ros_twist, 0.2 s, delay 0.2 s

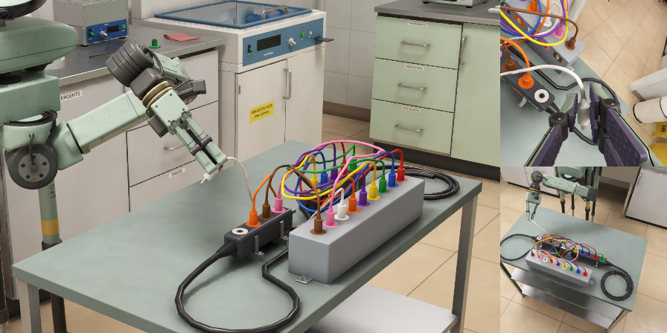R 770 -16 1065, 74 9 -67, 52 -71 47, 14. Base. Camera 1684 -1161 1576, -55 76 -33, 81 59 1

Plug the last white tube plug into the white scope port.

twist: {linear: {x: 0.014, y: 0.057, z: -0.003}, angular: {x: 0.39, y: -0.42, z: -0.37}}
gripper: {position: 0.000}
cmd_vel: {linear: {x: 0.000, y: 0.000}, angular: {z: 0.00}}
